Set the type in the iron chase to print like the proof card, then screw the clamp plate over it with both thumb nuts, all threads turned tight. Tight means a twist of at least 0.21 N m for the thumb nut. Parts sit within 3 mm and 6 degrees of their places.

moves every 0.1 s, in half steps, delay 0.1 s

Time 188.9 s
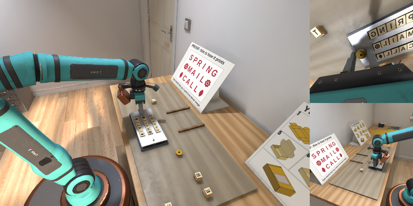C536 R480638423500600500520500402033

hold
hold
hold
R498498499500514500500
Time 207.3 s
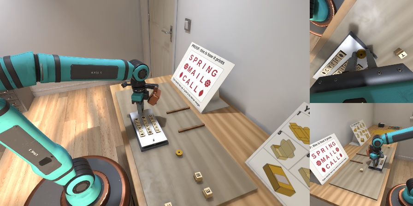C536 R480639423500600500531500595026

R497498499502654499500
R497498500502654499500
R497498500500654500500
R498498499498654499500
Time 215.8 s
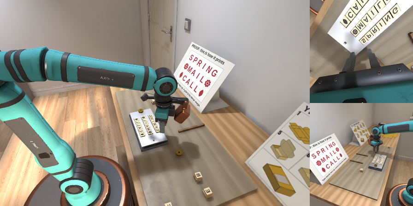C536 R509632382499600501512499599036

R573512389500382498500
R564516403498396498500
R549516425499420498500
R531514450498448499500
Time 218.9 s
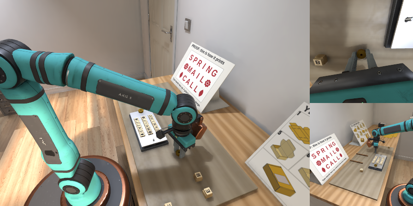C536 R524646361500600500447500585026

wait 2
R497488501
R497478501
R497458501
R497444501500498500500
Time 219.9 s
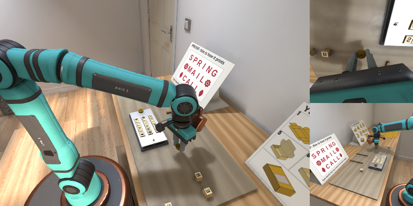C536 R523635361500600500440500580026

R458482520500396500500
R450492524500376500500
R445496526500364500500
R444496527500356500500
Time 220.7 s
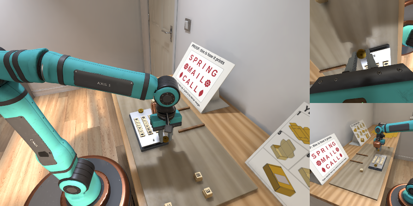C536 R509633368500600500407500463026

R446502526500362500500
R449504524500372500500
R459506520500392500500
R467510516500414500500
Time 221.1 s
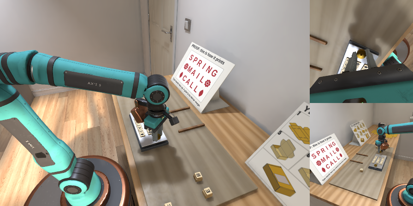C536 R501633372500600500454500411026

R477510512500444500500
R485508507500468500500
hold
R496500501500494500500
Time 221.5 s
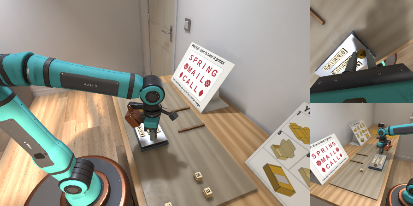C536 R497635374500600500484500401026

hold
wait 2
R498500498
R498502498
R498506498
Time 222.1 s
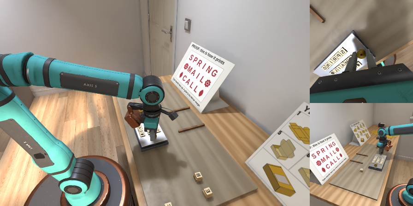C536 R497635374500600500485500401026

R498508498
R498510500
R498510500
R498510500
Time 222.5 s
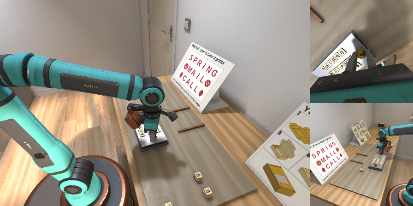C536 R497636374500600500485500401026

R498508500
hold
R498502500
hold
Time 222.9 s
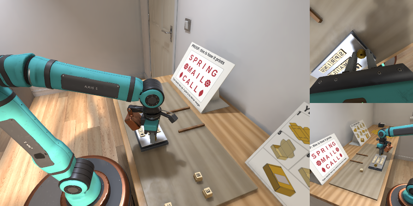C536 R497638374500600500485500401026

hold
R498500500500522500500
R498498500500550500500
R498498500500590500500
R498498500500622500500
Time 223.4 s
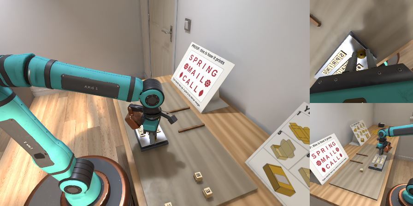C536 R497638374500600500472500404026

R498498501500644500500
R498498501500654500500
R497498500500656500500
R497498500500658500500
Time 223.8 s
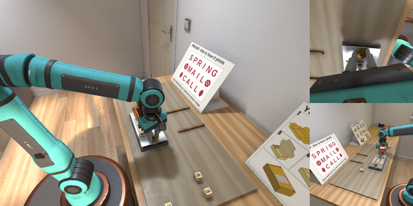C536 R497638374500600500415500447026

R498498499500658500500
R498498499500660500500
R498498500500660500500
R498498500500660500500
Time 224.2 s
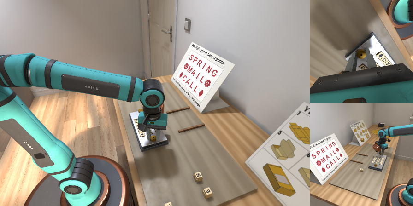C536 R497638374500600500404500526026

R498498501500658500500
R497498499500658500500
R497498500500660500500
R498498499500660500500
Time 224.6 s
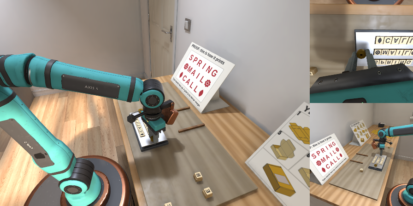C536 R497638374500600500454500589026

R498498499500660500500
R498498500500660500500
R498498500500660500500
R498498501500660500500
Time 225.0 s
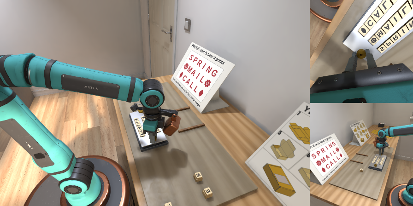C536 R497638374500600500536500593026

R498498501500658500500
R497498500500658500500
R497498500500658500500
R497498501500660500500
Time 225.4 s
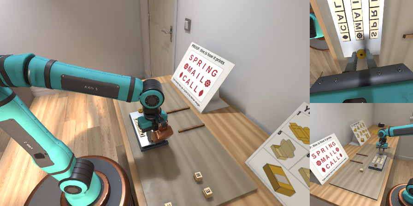C536 R497638374500600500593500536026

R498498499500660500500
R498498500500660500500
R498498500500660500500
R498498501500656500500
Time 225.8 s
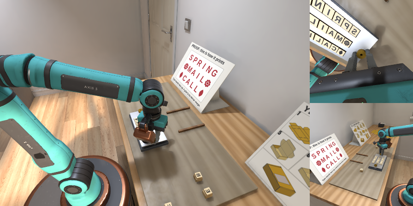C536 R497638374500600500589500455026

R498498501500636500500
R499498501500608500500
R497498501500570500500
hold
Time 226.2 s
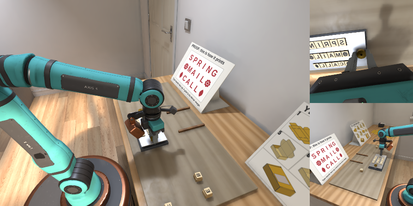C536 R497638374500600500540500408026

R498498499
hold
hold
hold
R498498499500502500515
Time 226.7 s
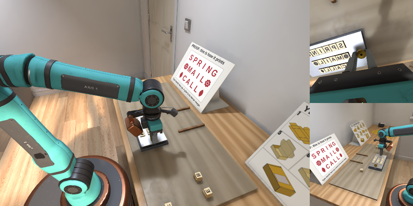C536 R497638374500600500529500404026

R498498499500502500507
hold
hold
R498498499500496500500
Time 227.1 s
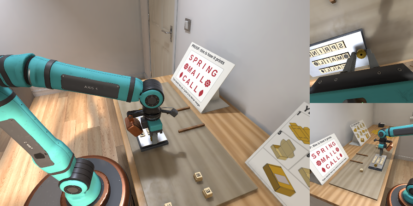C536 R497638374500600500529500404033

R500498500500476500500
R500498500500448500500
R499498502500410500500
R497498501500380500500
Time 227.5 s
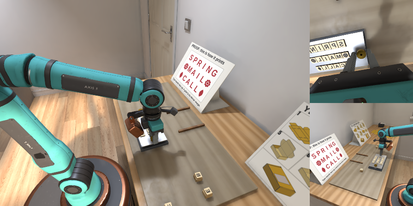C536 R497638374500600500542500409033

R497498501500360500500
R497498500500352500500
R499498499500348500500
R497498499500348500500
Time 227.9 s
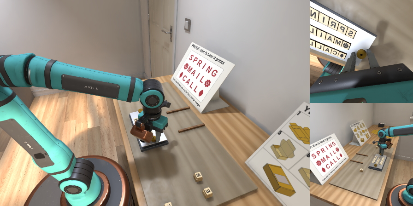C536 R497638374500600500591500458033

R497498499500346500500
R498498500500346498500
R498498500500346498500
R498498499501346498500
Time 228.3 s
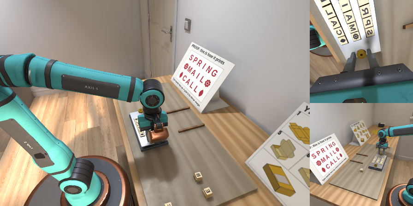C536 R497638374500600500593500537033

R498498499500348500500
R500498500500348500500
R498498501500346500500
R498498501500346500500
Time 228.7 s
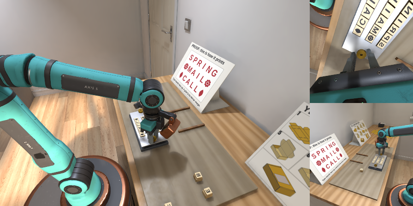C536 R497638374500600500539500592033

R498498501502346499500
R498498500502346500500
R498498500502346500500
R498498499500346500500
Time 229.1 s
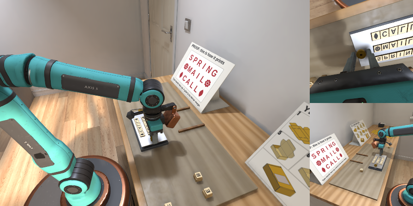C536 R497638374500600500460500592033

R498498499500348500500
R498498499500348500500
R499498498500348500500
R497498499500346500500
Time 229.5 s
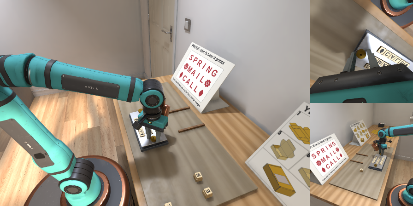C536 R497638374500600500406500535033

R498498501500346500500
R498498500500346500500
R498500500500346500500
R498500499500346500500
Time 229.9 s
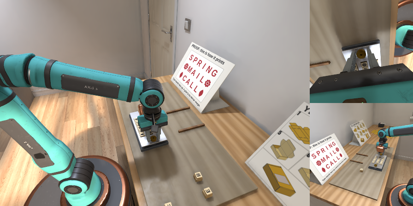C536 R497638374500600500410500456033

R498498499500360500500
R500498500500380500500
R500498500500414500500
R498498501500448500482
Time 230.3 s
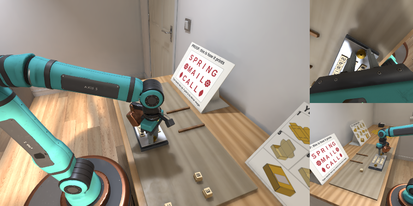C536 R497638374500600500461500408033

hold
hold
hold
hold
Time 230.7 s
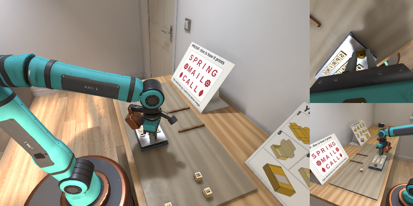C536 R497638374500600500477500403026

R498498500500516500500
R498498500500540500500
R498498500500574500500
R498498501500608500500
R498498501500632500500
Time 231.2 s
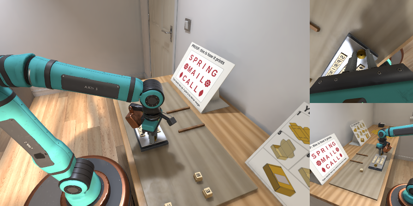C536 R497638374500600500462500407026

R497498499500646500500
R497498500500652500500
R497498500500654500500
R497498501500654500500
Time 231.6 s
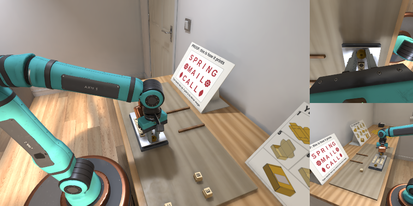C536 R497638374500600500411500455026

R498498499500654500500
R498498500500652500500
R498498500500652500500
R498498501500654500500
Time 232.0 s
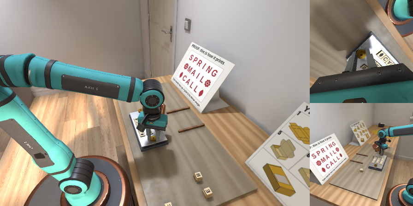C536 R497638374500600500406500533026

R498498501500654500500
R499498501500654500500
R497498500500654500500
R498498499500654500500
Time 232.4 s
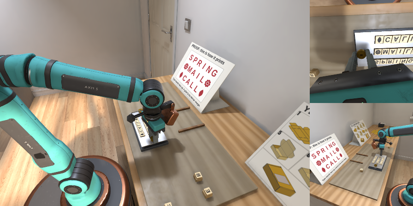C536 R497638374500600500458500591026

R498498500500654500500
R498498500500654500500
R498498500500654500500
R498498501500654500500
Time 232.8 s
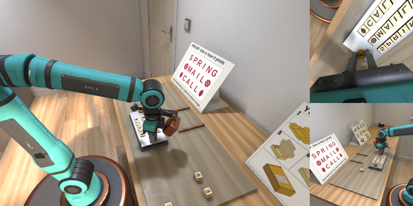C536 R497638374500600500537500593026

R498498501500654500500
R499498499500654500500
R498498499500654500500
R498498499500654500500
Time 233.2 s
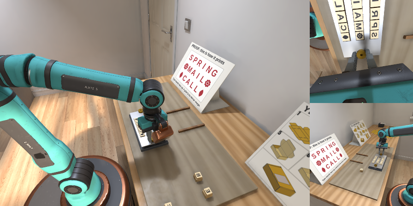C536 R497638374500600500593500538026

R498498500500652500500
R498498500500652500500
R498498500500652500500
R497498499500648500500
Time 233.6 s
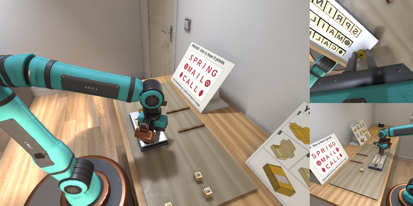C536 R497638374500600500591500460026

R497498500500630500500
R497498500500604500500
R498498499500566500500
hold
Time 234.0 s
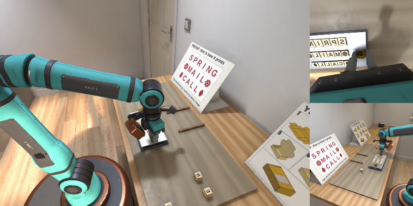C536 R497638374500600500543500410026

R498498499
hold
hold
hold
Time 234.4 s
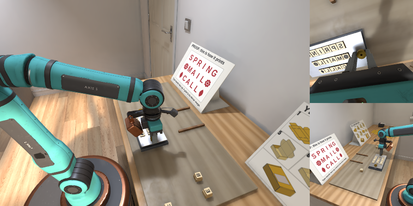C536 R497638374500600500529500404026

R498498499500500500515
R498498499500500500507
hold
hold
R498498499500492500500
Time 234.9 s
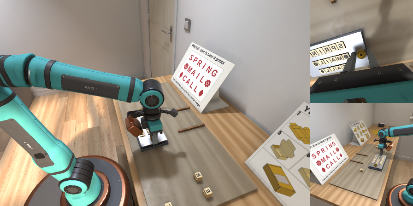C536 R497638374500600500529500404033

R498498499500470500500
R498498499500442500500
R497498501500406500500
R497498501500376500500
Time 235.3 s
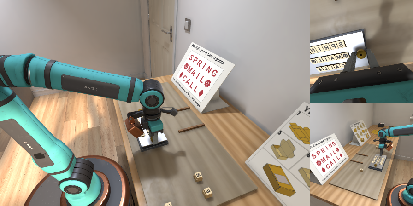C536 R497638374500600500539500408033

R499498502500358500500
R500498500500350500500
R500498500499348498500
R497498499499348498500
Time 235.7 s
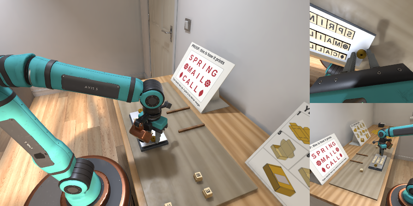C536 R497638374500600500588500453033

R498498499499346498500
R498498500500346500500
R498498500500346500500
R498498499500346500500
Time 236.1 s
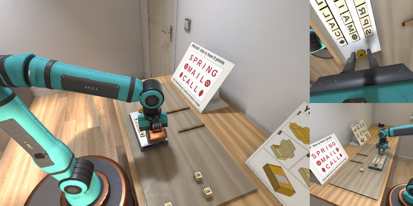C536 R497638374500600500595500531033

R497498501500346500500
R497498500500346500500
R498498501500346500500
R497498499502348499500
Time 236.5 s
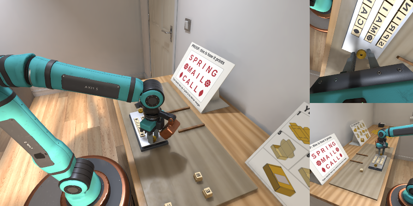C536 R497638374500600500544500590033

R498498499502348500500
R498498498502348500500
R498498500500346500500
R500498500500346500500
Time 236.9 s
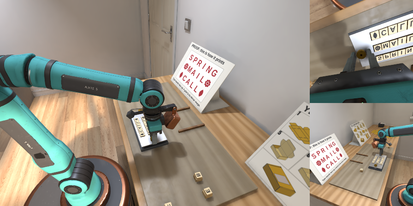C536 R497638374500600500466500594033

R500498500500346500500
R500498500500346500500
R497498500500346500500
R497498499500346500500
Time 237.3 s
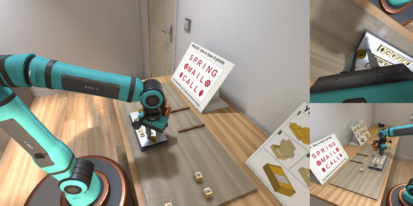C536 R497638374500600500408500540033

R498498500500346500500
R498498500500346500500
R498498500500348500500
R498498499500348500500
